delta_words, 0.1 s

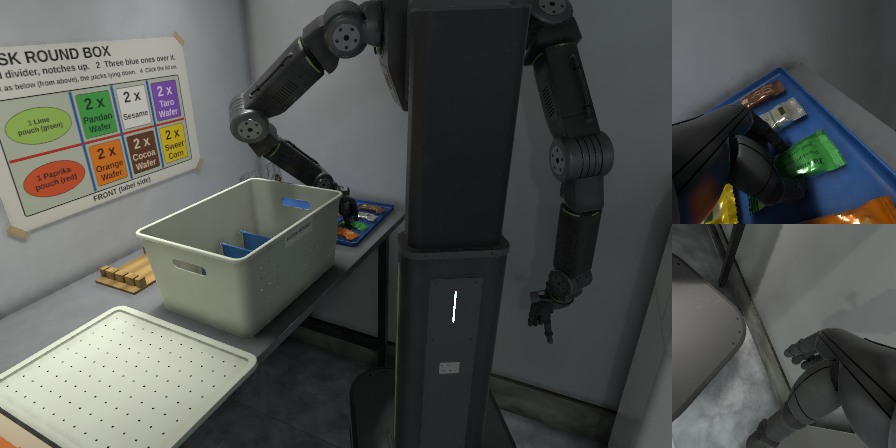R 502 745 956, 0 98 -21, -3 21 98, 81, tips 13 -10 103, 18 89 104, 3 90 105, -11 90 102, -24 88 86. L 34 581 1303, 23 97 -13, -49 0 -87, 18, tips 14 -16 105, 13 -57 105, 6 -36 62, -8 -34 55, -18 -33 49. Base. Camera 1317, -1 41 91, 100 3 0

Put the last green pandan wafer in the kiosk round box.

R right 0 tipaway 0t500500500i500500500m500500500r500500500l500500500 L up 3 tipaway 0 close 6t499496499i500503499m500500497r500500498l500500499 B500500500
